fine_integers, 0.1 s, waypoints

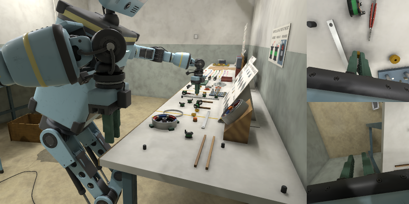R 267 -464 168, -1 1 -100, 13 99 1, 21. L 526 608 33, 0 1 -100, 62 78 0, 7. Base. Camera 433 -896 385, -15 95 -28, 99 15 0
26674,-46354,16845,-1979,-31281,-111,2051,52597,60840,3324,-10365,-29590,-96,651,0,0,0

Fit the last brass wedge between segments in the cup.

26643,-46368,16823,-1898,-31247,-114,2051,52572,60722,5580,-10322,-29607,-95,0,-5,-3,-3
